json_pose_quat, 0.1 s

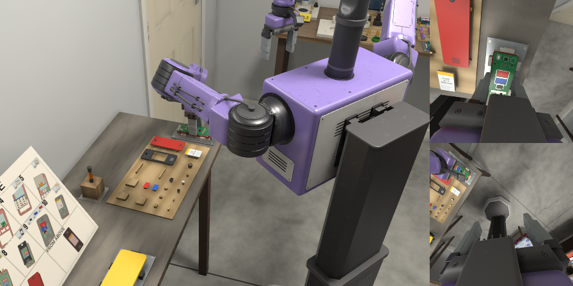R 400 -138 357, 0 0 -100, 0 -100 0, 94. L 573 60 35, 0 0 -100, 64 -77 0, 46. Base. Camera -523 771 962, 64 -47 -61, -57 -82 3
{"right": {"position": [0.400, -0.138, 0.357], "rotation": [0.000, -1.000, 0.000, 0.000], "gripper": 0.094}, "left": {"position": [0.573, 0.060, 0.035], "rotation": [0.001, 0.941, 0.338, -0.002], "gripper": 0.046}, "base": [0.000, 0.000, 0.000]}

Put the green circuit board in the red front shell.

{"left": {"position": [0.573, 0.060, 0.036], "rotation": [0.001, 0.941, 0.338, -0.001], "gripper": 0.061}}
